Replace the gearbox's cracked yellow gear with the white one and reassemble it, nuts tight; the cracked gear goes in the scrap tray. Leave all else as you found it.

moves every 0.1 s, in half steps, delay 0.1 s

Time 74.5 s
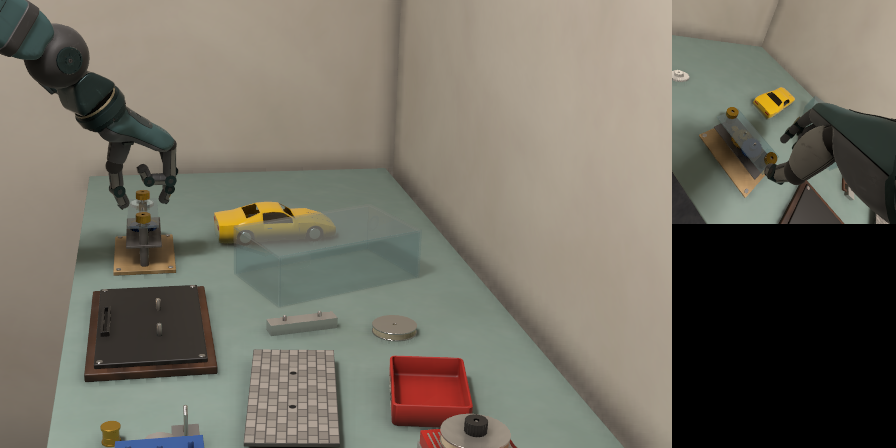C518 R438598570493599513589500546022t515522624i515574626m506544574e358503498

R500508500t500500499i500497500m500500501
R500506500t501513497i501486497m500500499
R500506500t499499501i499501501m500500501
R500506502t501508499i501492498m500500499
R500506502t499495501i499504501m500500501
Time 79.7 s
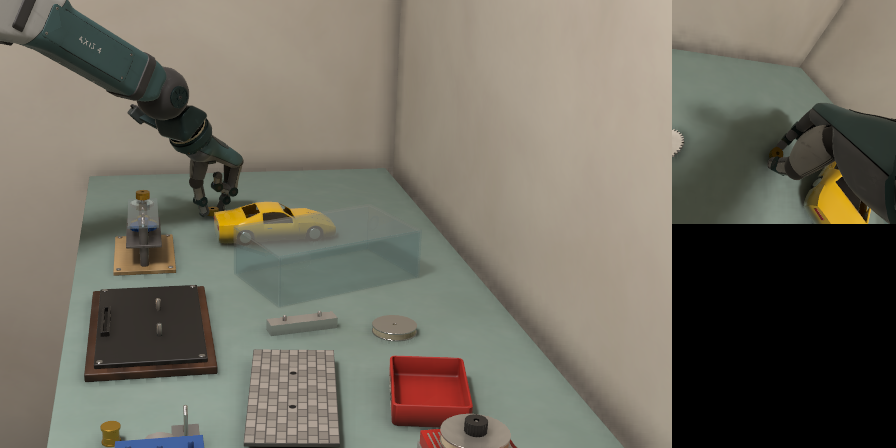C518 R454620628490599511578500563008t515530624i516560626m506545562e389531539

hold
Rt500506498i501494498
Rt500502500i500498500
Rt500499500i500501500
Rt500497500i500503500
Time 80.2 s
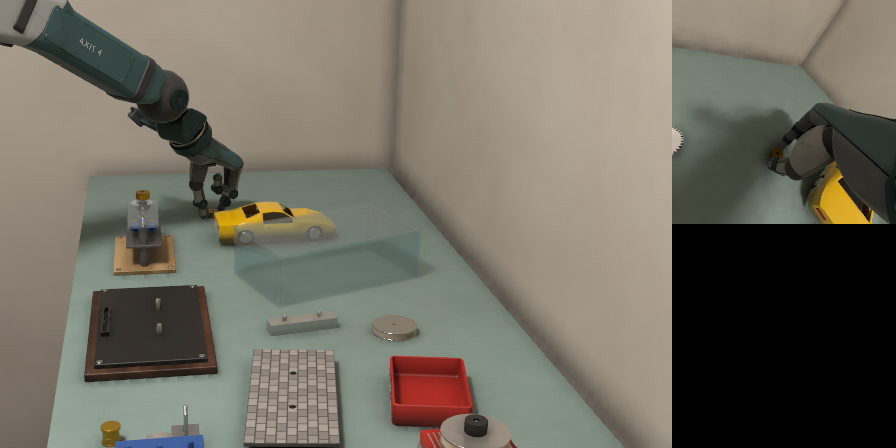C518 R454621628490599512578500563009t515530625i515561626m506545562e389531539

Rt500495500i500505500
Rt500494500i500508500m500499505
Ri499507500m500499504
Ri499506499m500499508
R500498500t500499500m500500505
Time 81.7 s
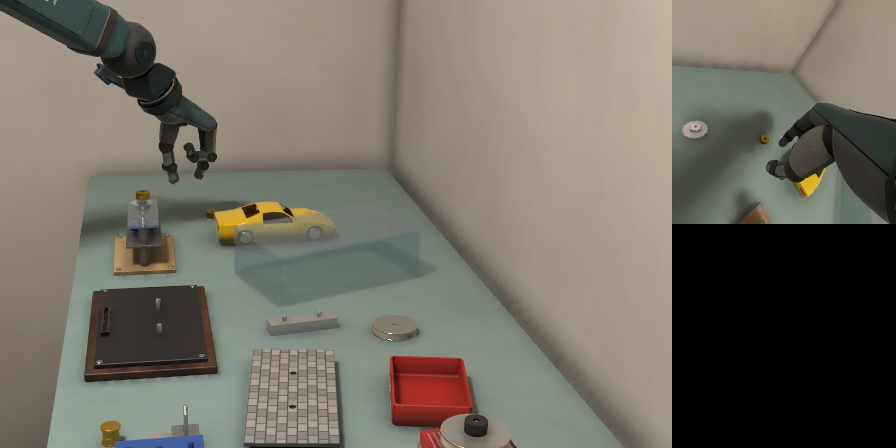C518 R444601613491599512578500562015t515526625i515568626m507543573e378516525

R451484427
R454496435498502502500
R465512451
R480524469
R491524485
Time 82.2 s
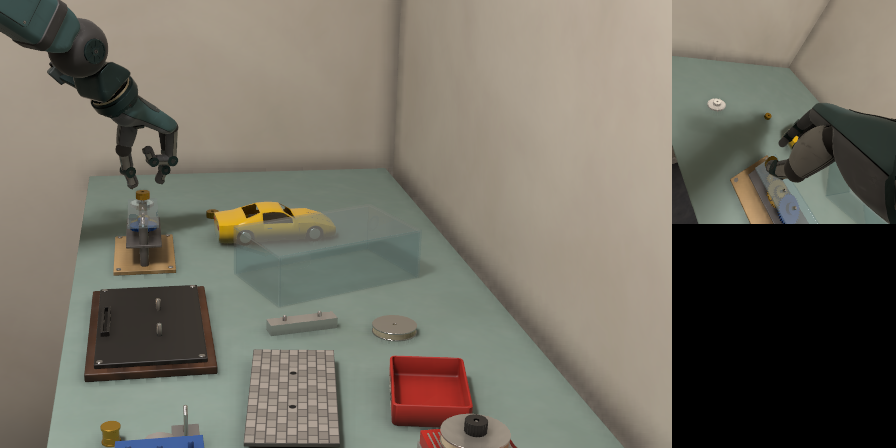C518 R433600596491599512579500561015t515526625i515568626m507543573e367507511

R497518496
R500510500
hold
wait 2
Rt500505500i501493500
hold
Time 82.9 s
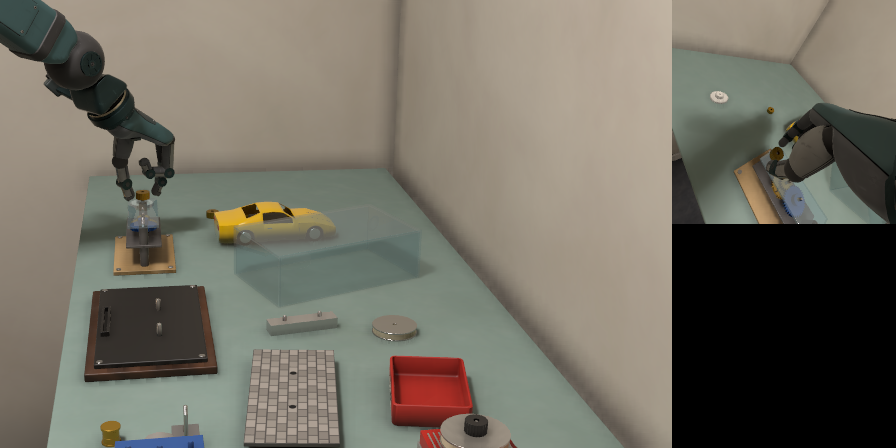C518 R433603595490599511579501561015t515526625i515568626m507543573e367507511

Rt500505500i501493500
Rt500505500i501493500m500500501
Rt500502499i500496499
Rt500506498i500493497m500500499
Rt500508497i501491496m500500497
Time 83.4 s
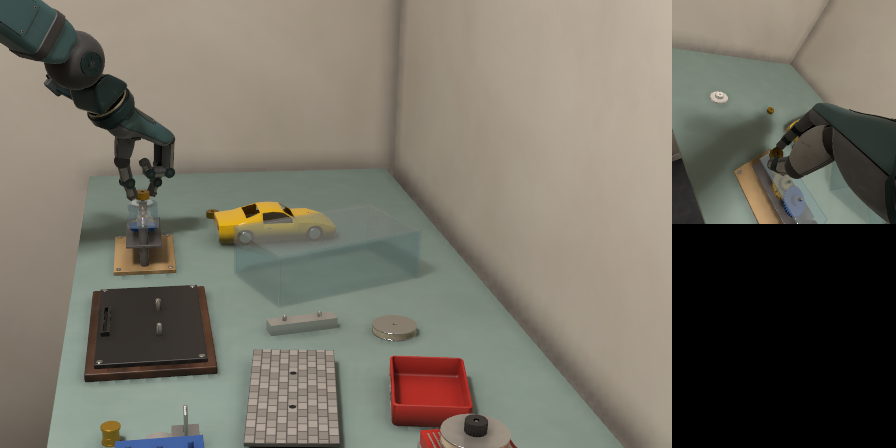C518 R433603595490599511579501561007t515530625i516561627m507543574e367507511

hold
R500500500t500509498m500500497
Rt500508498i501492498m500500497
Rm500500497
Rm500500497
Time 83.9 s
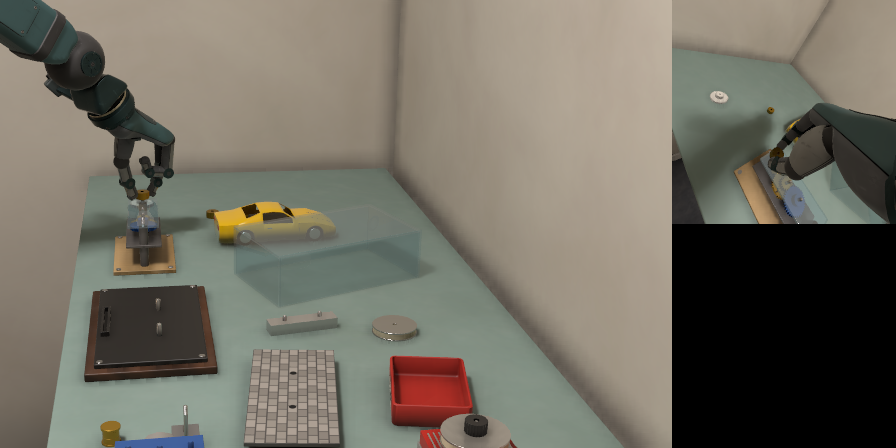C518 R433603595490599511579501561006t515531624i516560625m507544570e367507511

hold
R500496500m500500497
R500492500
R500488500m500500497
R500484500
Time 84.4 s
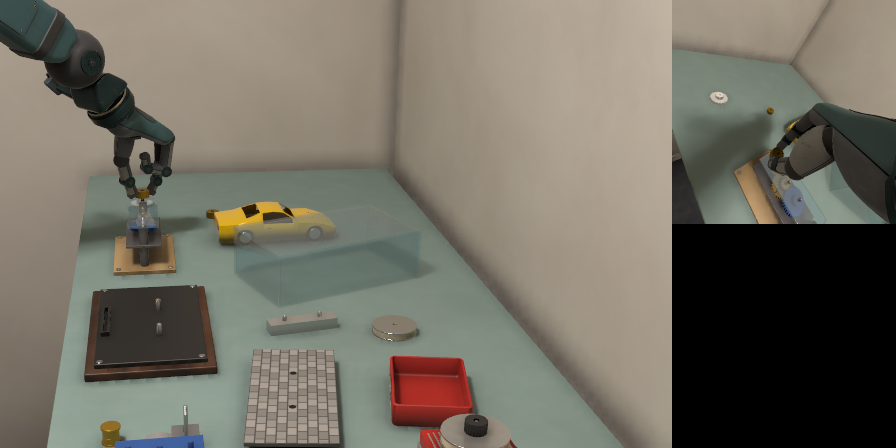C518 R433602595490599511579501561007t515531624i516560626m507544566e367507511

R503480508m500501497
R508474523
R516482546500496500500
R525498571500494500500
R530516588500494500500
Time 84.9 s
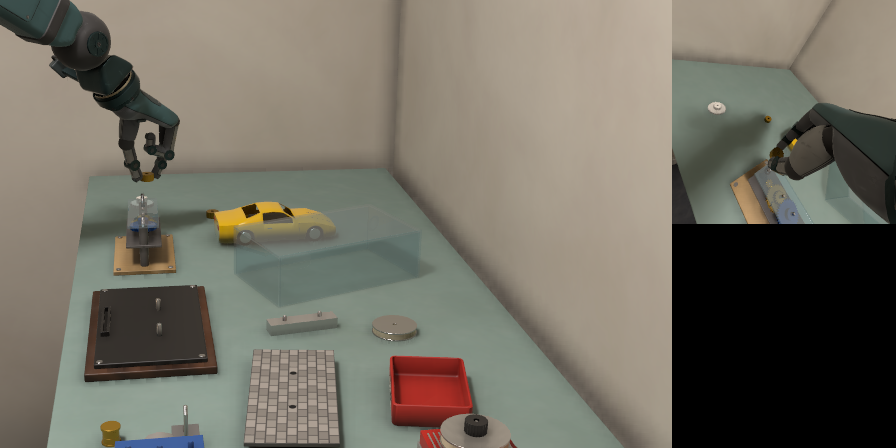C518 R434597600490599511579501562007t515531624i516560626m507545563e368507513

R529528592500494500500
R526534591502494500500
R524536589502494498500
R522540588502494498500
R519544586502494500500
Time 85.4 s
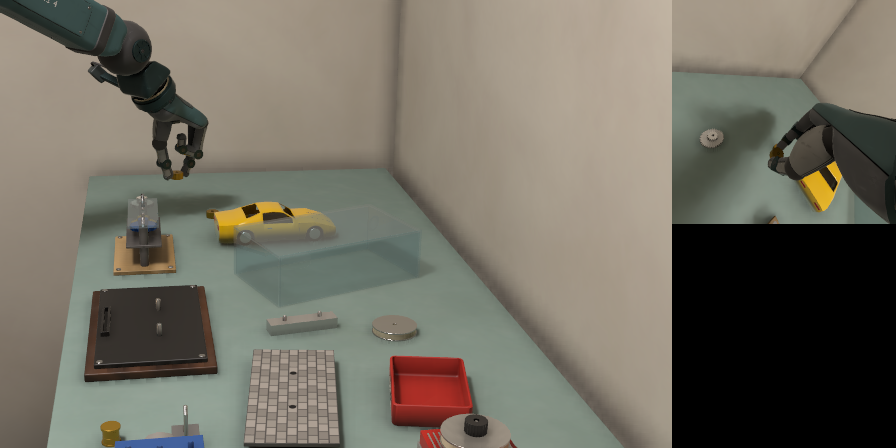C518 R442604624489599510575501566007t515531624i516560626m507545563e379520531

R517546582502494500500
R514546577
R511544561502496500500
R507538541
R504528524
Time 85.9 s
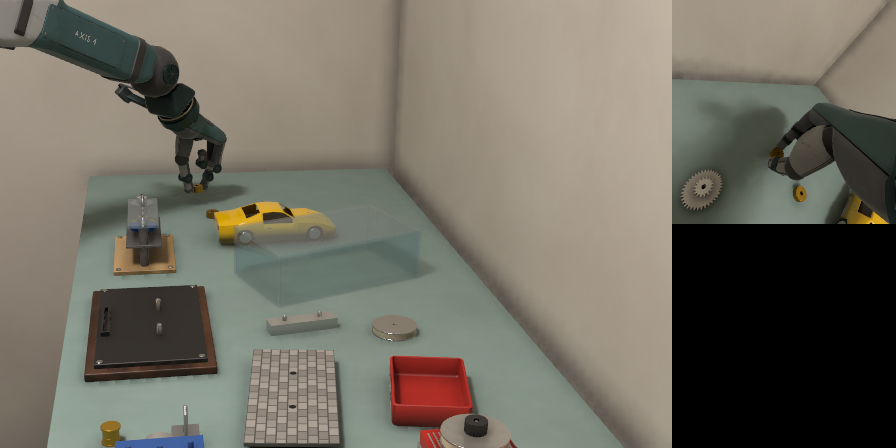C518 R446616644489599510571501570007t515531624i516560626m507545563e387538547

R502518510
R500510502
hold
hold
Rt500506498i501494498
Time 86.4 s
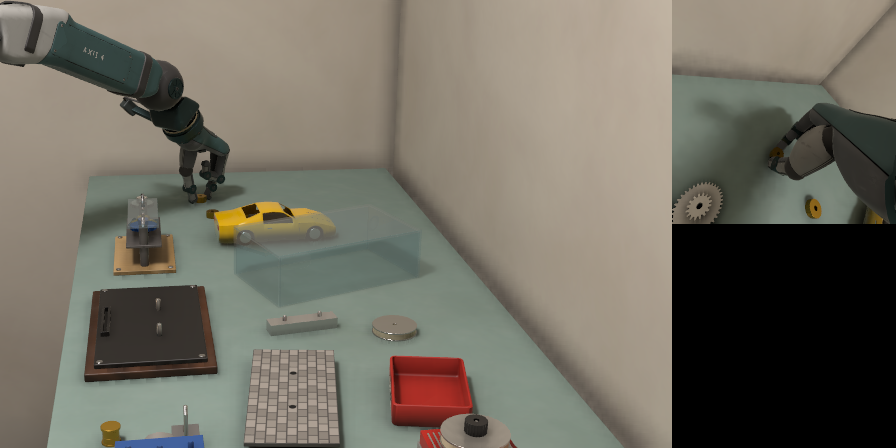C518 R447621647489599510571501570007t515531624i516560626m507545563e388542549

R500498500t500502500i500498500
Rt500499500i500501500
R500496500t500497500i500503500
R500490500t500495500i500505500
R500484498t500483500i500519499m500499505
R499472484502504502500t500486500m500499504
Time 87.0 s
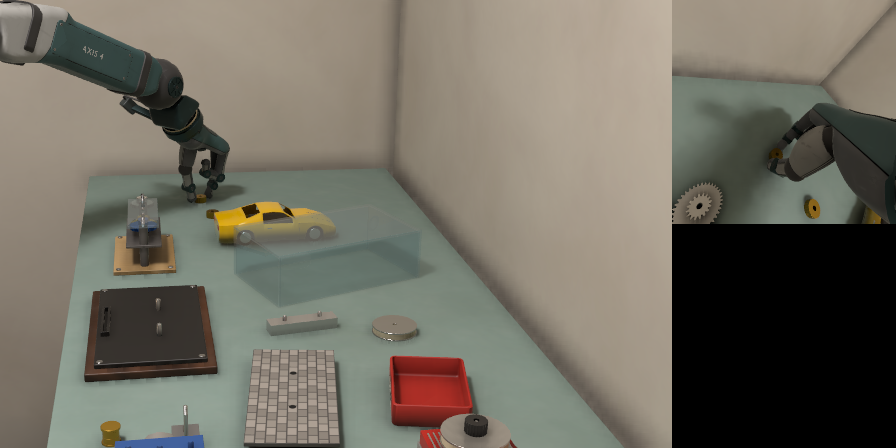C518 R447620647489599510571501570011t515528624i515563626m507545563e388542549

R498462466505510503500i500512500m499499509
R498454441507516505500i500504500
R497454423509520506500m500500506
R495456414509522506500m500500503
R494460408507522507500
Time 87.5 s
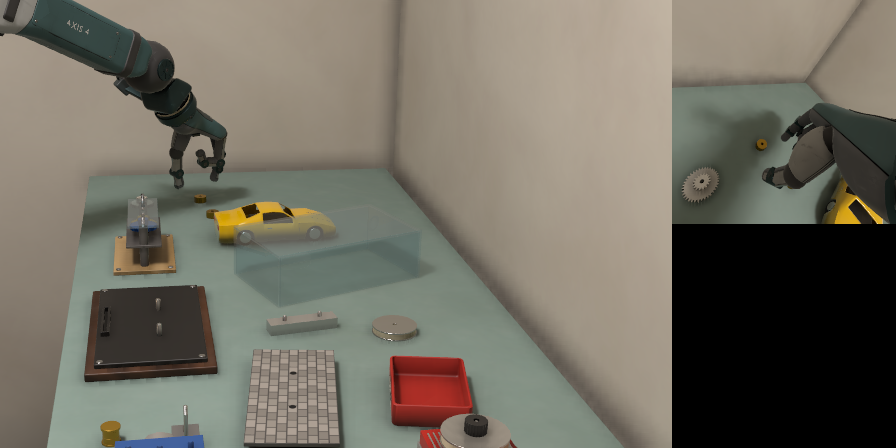C518 R446610636487598517578499562033t515514624i515580625m506543572e384528539

R490464406507522507500
R488468407509522506500
R485472405509522506500
R483476405509522506500
R481480406509520505500
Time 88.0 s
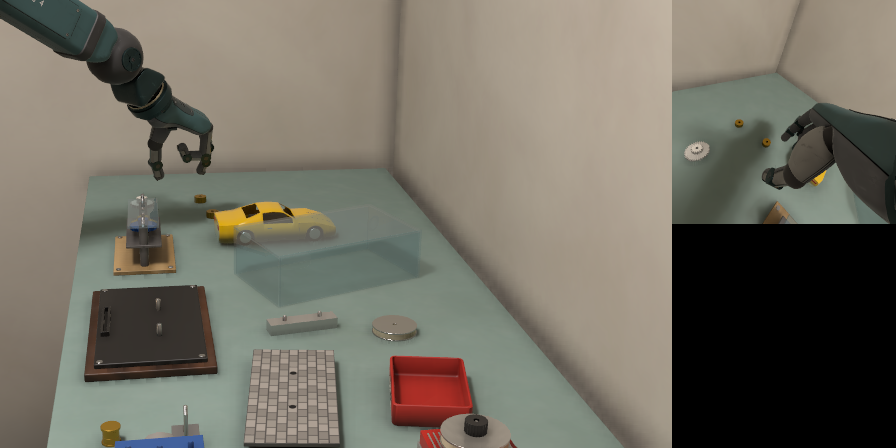C518 R443600612486595529589499545033t515514624i515580625m506543574e375512521

R479484404511522504500
R475494403511522504500
R474506409511522504500
R480524432511518504500
R486536458511514502500
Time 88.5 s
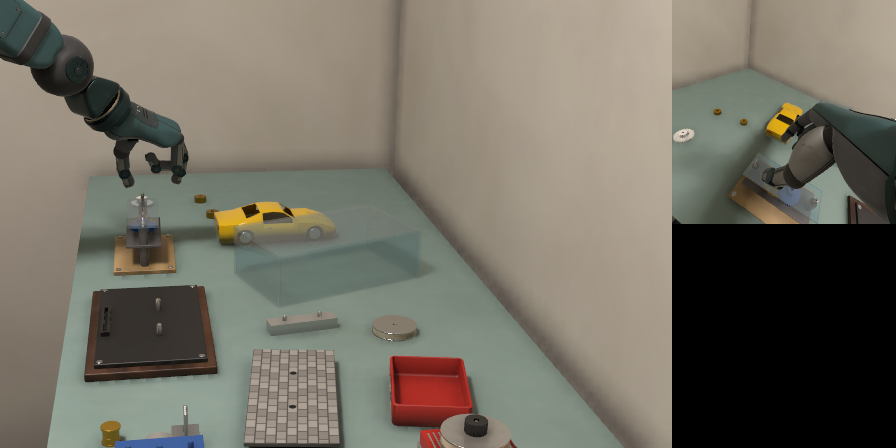C518 R437597587490590542597499526033t515514624i515580625m506543574e362504503

R495538481507508503500
R501530494
R502524500
R502516500
R500508500
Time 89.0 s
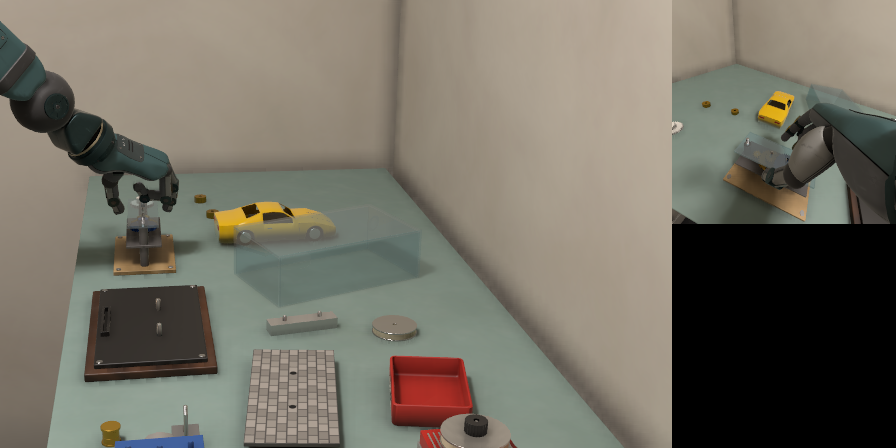C518 R435605582492588547598499519033t515514624i515580625m506543574e363504503

hold
hold
hold
R502500500500500500500t500505500i500495500
hold
R500500500t500505500i500495500
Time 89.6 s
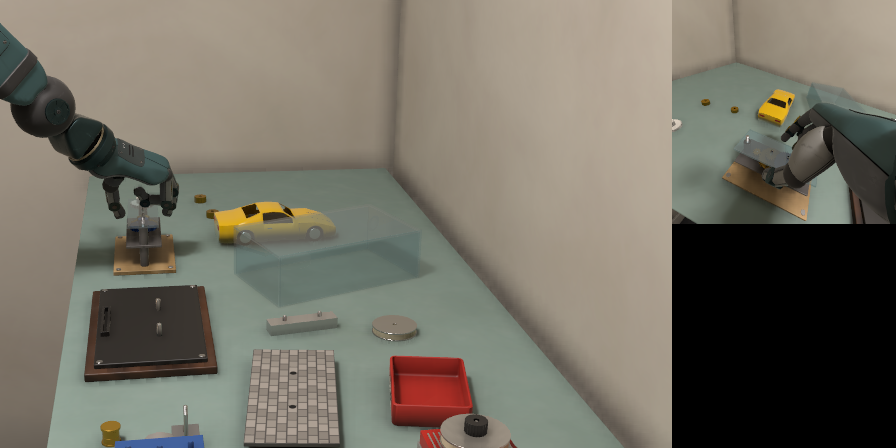C518 R435607582492588547598499519030t515515624i515578625m506543574e363504504

Rt500504500i500495500
Rt500504500i500495500
Rt500499500i500495500
Rt500502500i500498500
Rt500506499i500494499m500500498
Rt500508499m500500497
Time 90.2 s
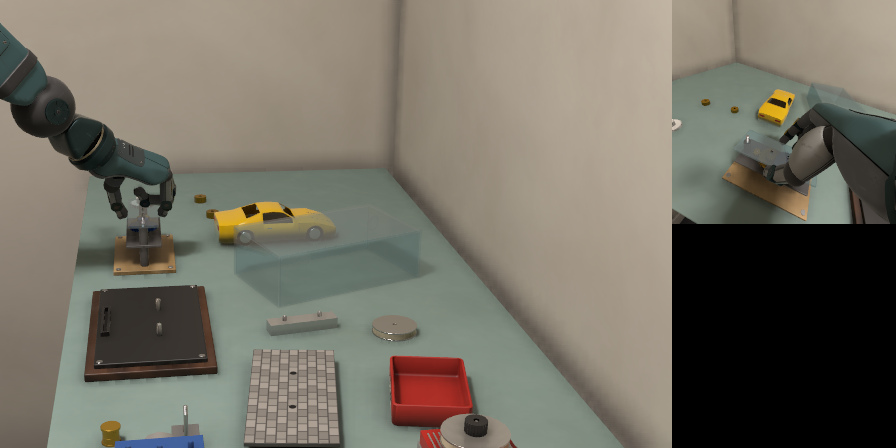C518 R435607582492588547598499519024t515519624i515572626m506543573e363504504

Rt500509499i500493499m500500497
Ri501493499m500500497
Rm500500497
Rt501507499m500500497
R500496500
R500490498m500500497
R500486498
R500482500
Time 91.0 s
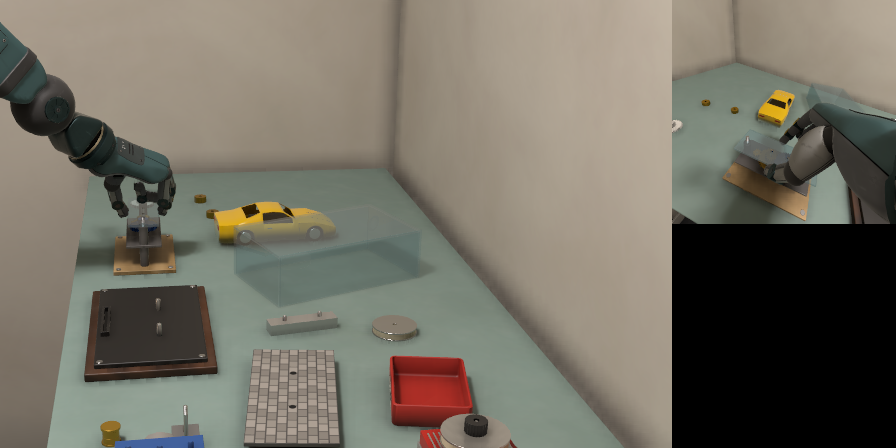C518 R435606582492588547598499519023t515520624i515572626m506543567e363504503

R500480500t500507499m500501498
R500478500
R500476500
R500472500
R506470513500498500500
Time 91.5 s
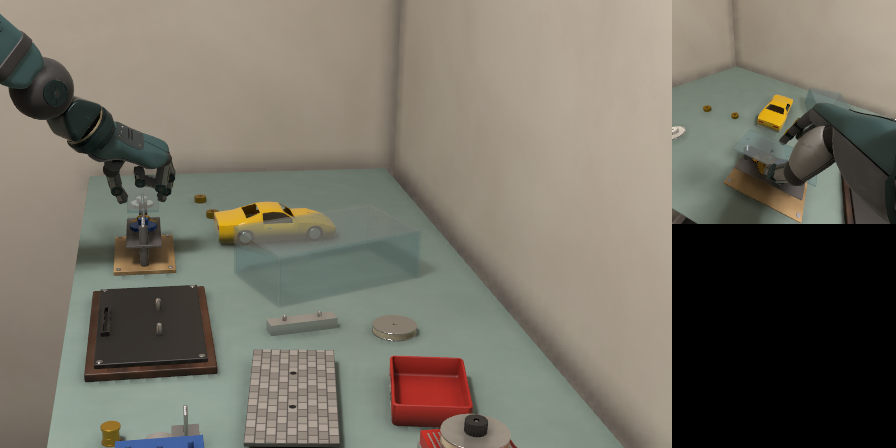C518 R435600582492588547598499519024t515520624i515572626m506544564e360503501

R515474538500496500500
R526486565500494500500
R533496585500492500500
R534508598500490500500
R532516600500490500500
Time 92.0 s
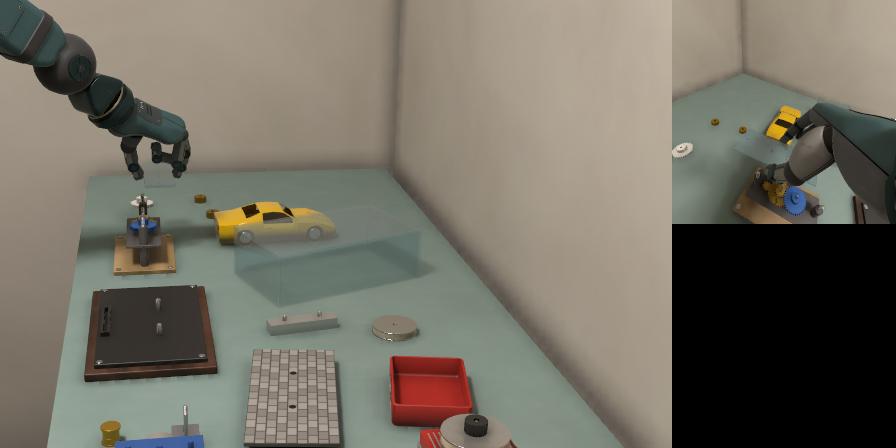C518 R440595594490588546597499523024t515520624i515572626m506544564e365505506

R530522600500490500500
R526528599502492500500
R523536597502492498500
R521542594502492498500
R515552585502494500500
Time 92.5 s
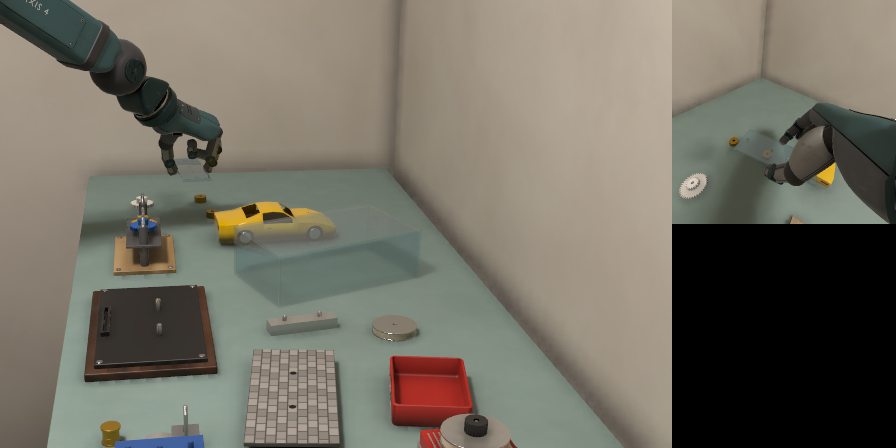C518 R448602621486588545595500531024t515520624i515572626m506544564e378516525

R513560571502494500500
R509560549
R505554528
R502540510
R500522502
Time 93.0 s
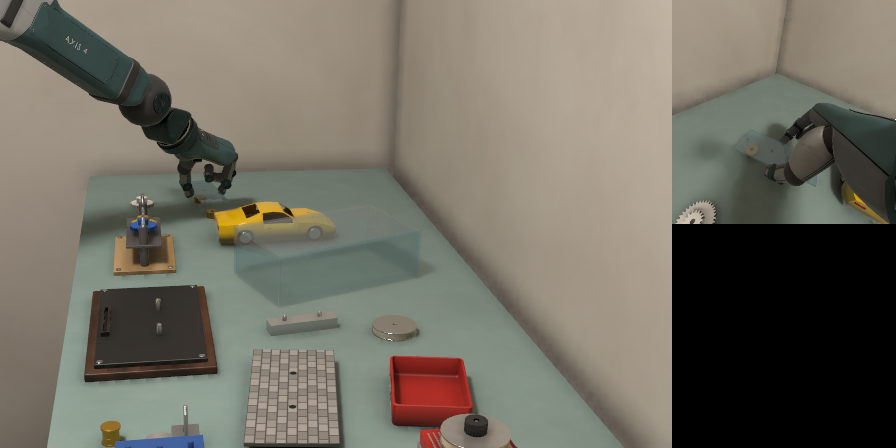C518 R450616637484588544594500535024t515520624i515572626m506544564e386529539

R500512500
R500504500
hold
hold
Rt500504499i500496499
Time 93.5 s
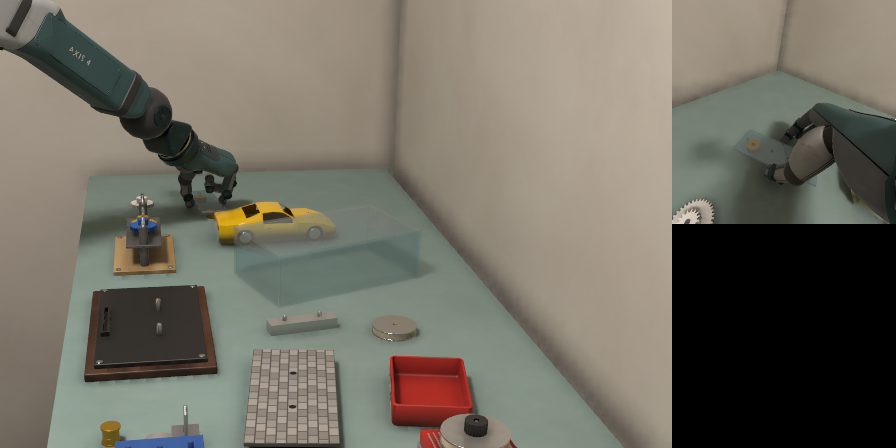C518 R450620637484588545594499535024t515520624i515572626m506544564e387531540

Rt501500500i500499500
Rt500498500i500502500
Rt500496500i500504500
Rt499495500i500507500m500499502
Rt500496500m500499506
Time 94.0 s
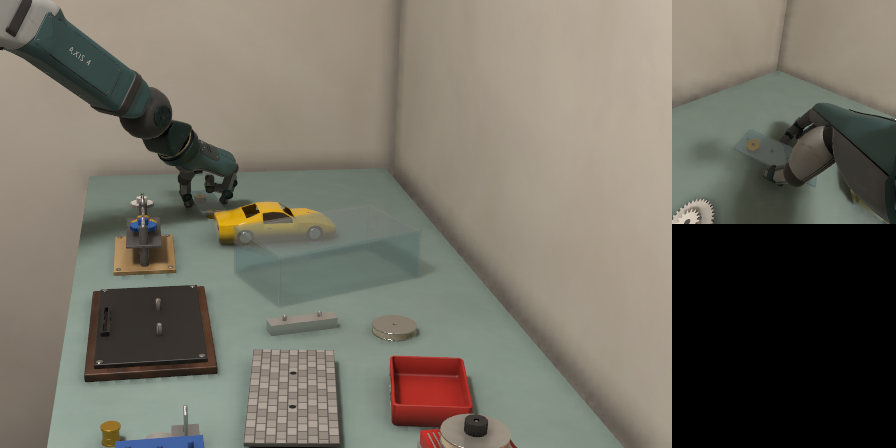C518 R450620637484588545594499535028t515517624i515575626m506544564e387531540

Rt500499500i500503500m500500506
Rm500500506
R500494500i500499500m500500505
R500482500
R500478500
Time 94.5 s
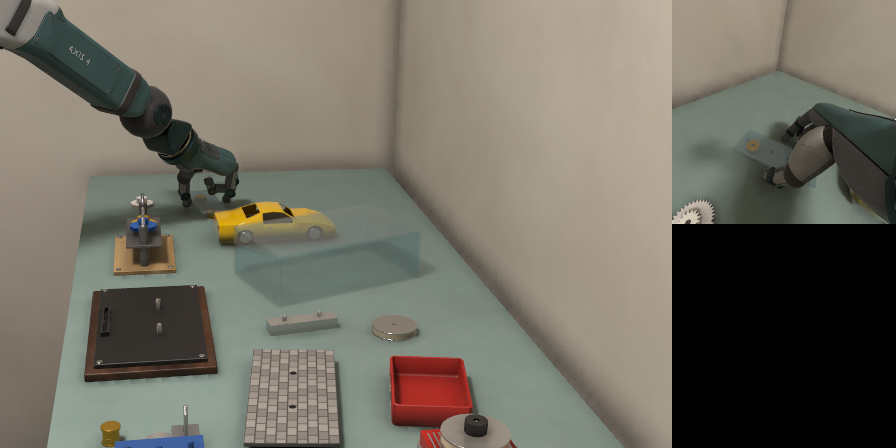C518 R451619637484588545594499535032t515515624i515579626m506543573e387531540

hold
hold
R500500500
hold
R498494500t500512500i500488500
R498488500498498500500t500503500i500496500
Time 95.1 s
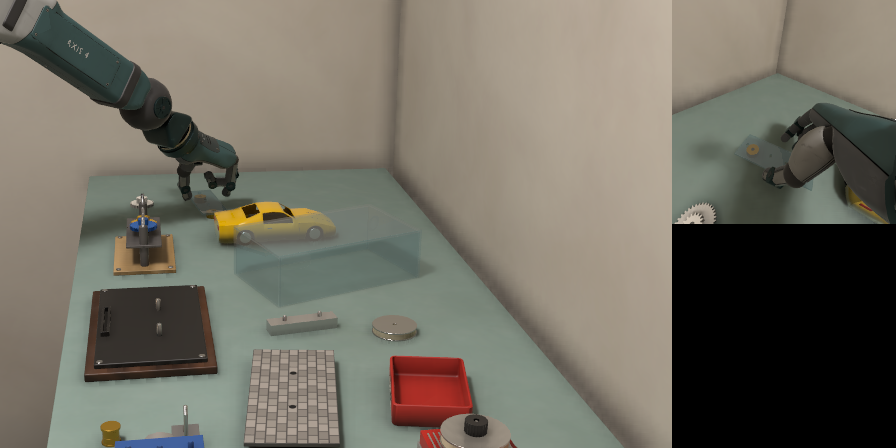C518 R451616637484588545594499535032t515515624i515579626m506543574e386530539

R496478489498500500500t501507499i501493499m500500497
R495468472500502500500t500504500i500495500m500500501
R493460448502506502500t500503500m500500501
R491456426502508502500t500503500
R487458413500510502500t500501500i500497499
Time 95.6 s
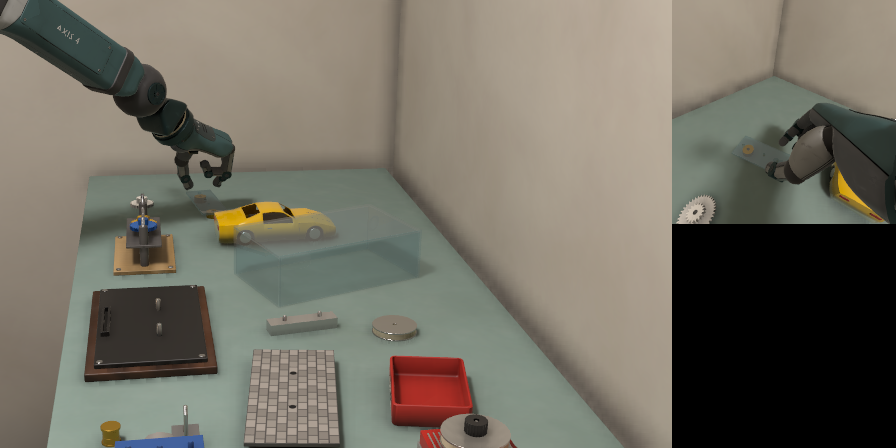C518 R449610631485588545594499534017t515524624i515569626m506543574e383524534

R484462407500510502500t500505499i501494498m500500499
R481466406500510502500t500502500i500499500m500501500
R479470404500510502500t500502500i500497500m500500499
R477474403500510502500t500504499i500496499m500500497
R475478403500510502500t500500501i500502500m500500501
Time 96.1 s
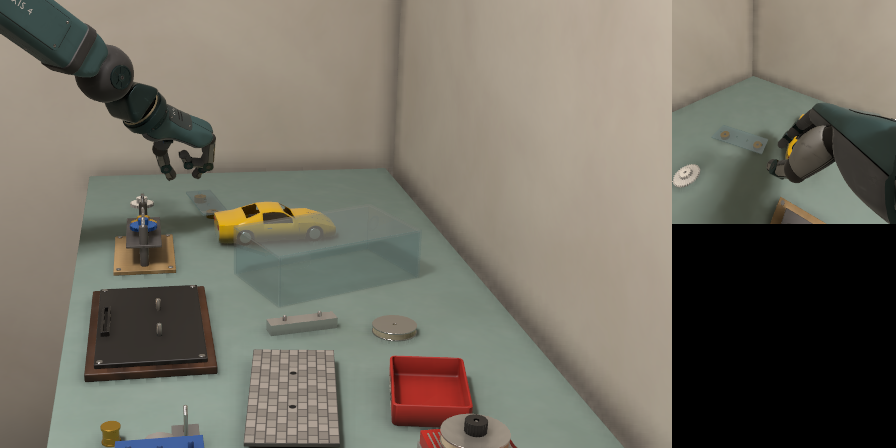C518 R445600607488587548597500524013t515527624i516565625m506544574e373510516

R471486404500512502500t500499500
R467496404498512502500m500500502
R471512418498510502500t500499500
R479532439500508502500
R488544466
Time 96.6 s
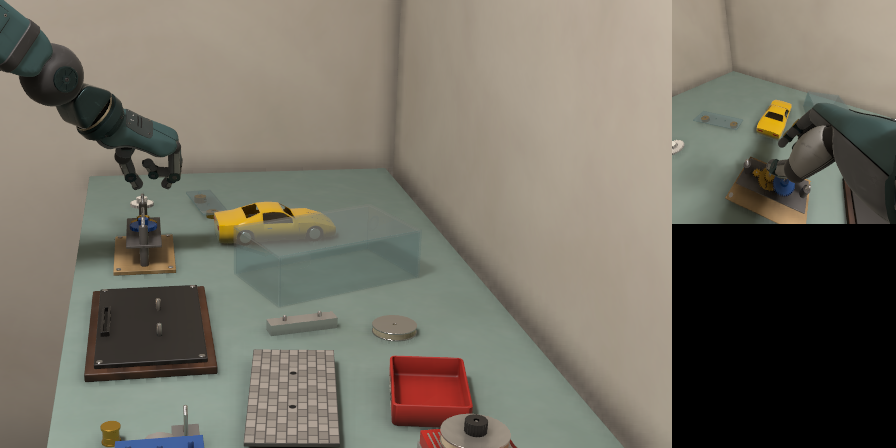C518 R437597582492586550599501514013t515527624i516566625m506544574e360503500

R495544485
R499536496
R502522500
R502512500
hold
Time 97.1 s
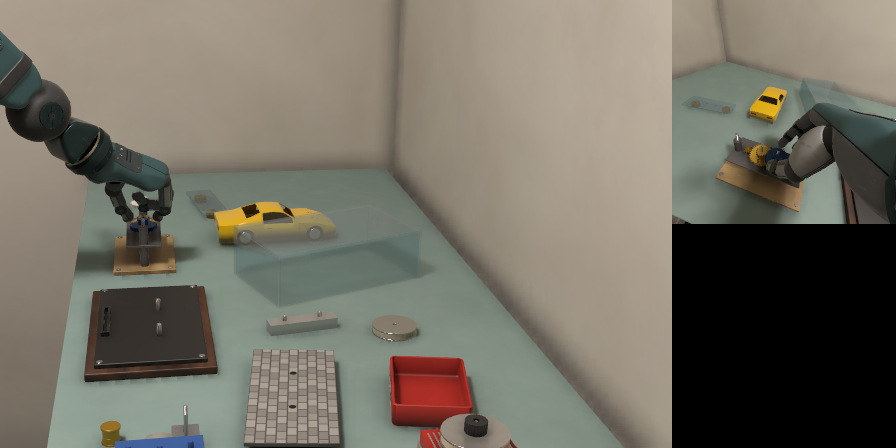C518 R436607578493586550599501512014t515526624i516567625m506544574e362504502

hold
R500500500
hold
Rt500505500i500496500
hold
Rt500505500i500496500
Rt500504500i500496500
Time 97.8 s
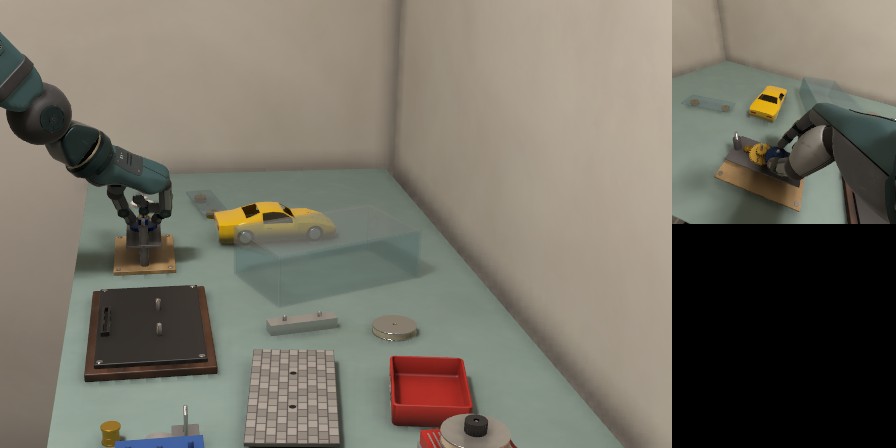C518 R436608578493586550599501512008t515530624i516564625m506543574e363504502

Rt500504500i500496500
Rt500501500i500499500
Rt500504498i500496498m500500499
Rt500507497i501493497m500500497
hold
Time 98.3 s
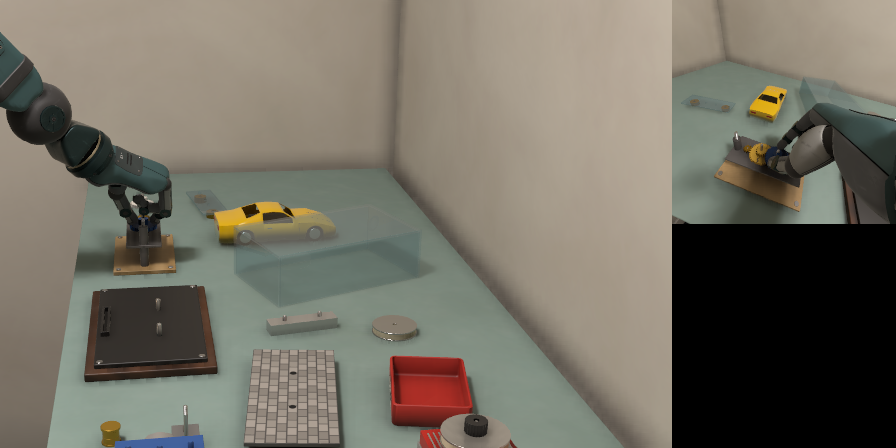C518 R436608578493586550599501512007t515531624i515562625m506544574e363504502

Rm500500497
Rm500500497
Rm500500497
Rm500500497
R500494500
R500484500m500500497
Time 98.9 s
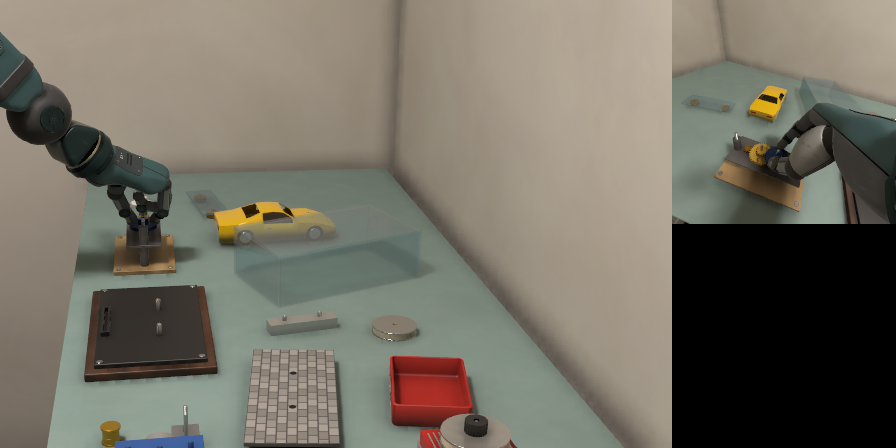C518 R436608578493586550599501512007t515531624i516562625m507544568e363504502

R500472498
R500464498
R500458510m500500497
R499452529500496500500
R497458551500492500500
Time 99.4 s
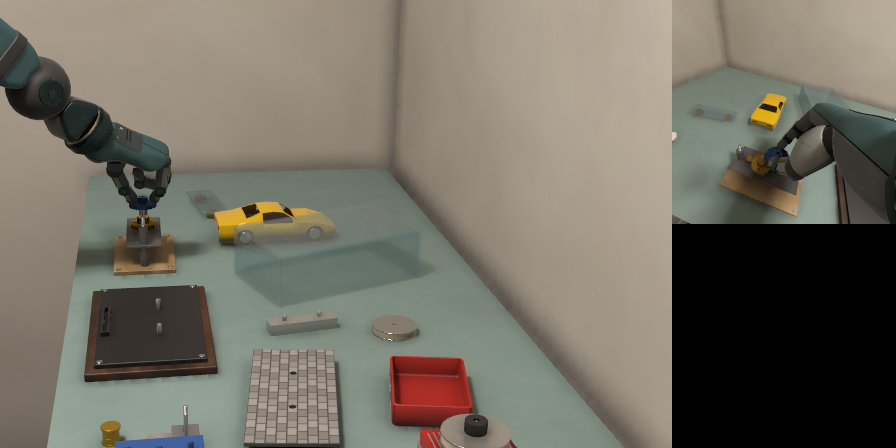C518 R436599579492586550599502513007t515531624i516562625m507544564e359503499

R495474576500488500500m500501499
R492494591500484500500
R486508596500484500500
R482518593500486500500
R479530589502486500500
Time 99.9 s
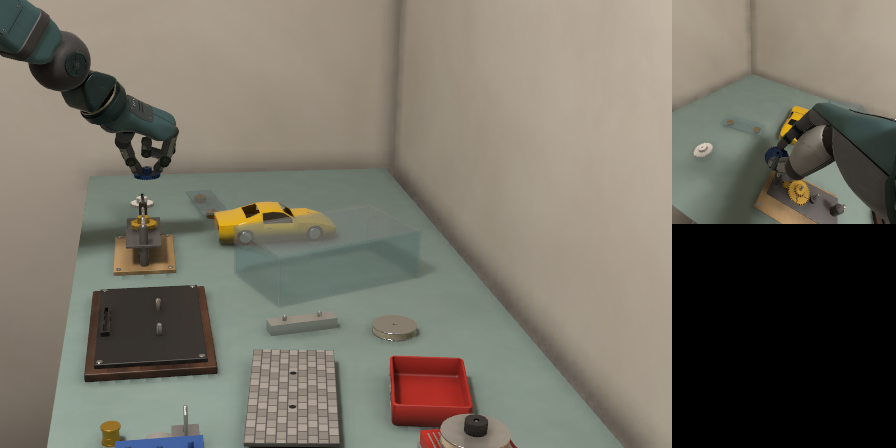C518 R434595600486587548597502525007t515531624i516562625m507545563e363505507

R478542583502486500500
R477554575502488500500
R481562562502490500500
R484570548500492500500
R489564530
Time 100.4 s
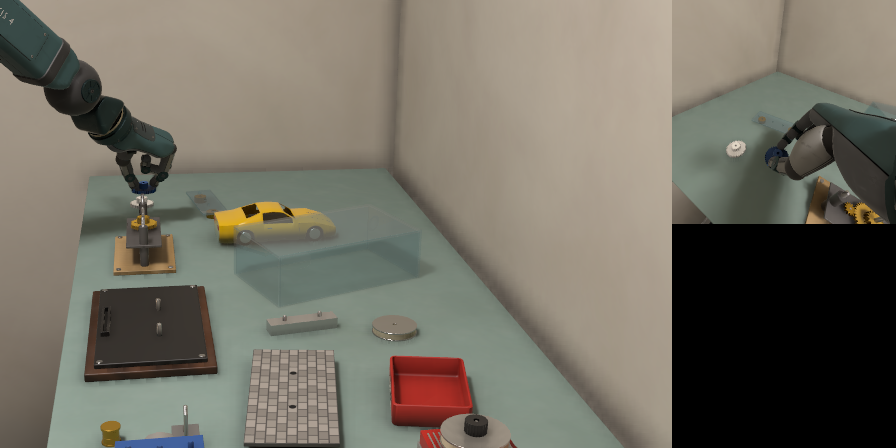C518 R428609620481587546593502536007t515531624i516562625m507545563e371512522

R492552514502498500500
R497536505
R498522500
R500512500
hold
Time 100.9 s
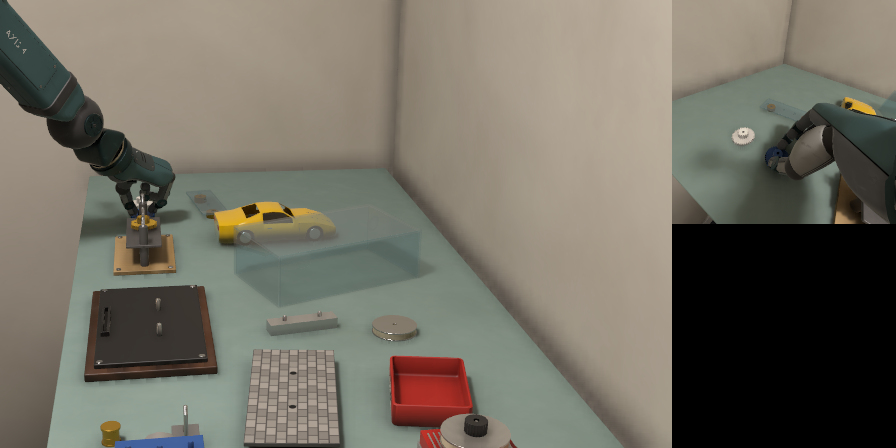C518 R427620623480586546593501537007t515531624i516562625m507545563e375517530

hold
Ri501493498
R500498500t501504499i501496499m500500502
R500492500t500499500i500501500m500500504
R500480498t500495500i499505500m500497508
R501460494m499499509
R505444485500502500500
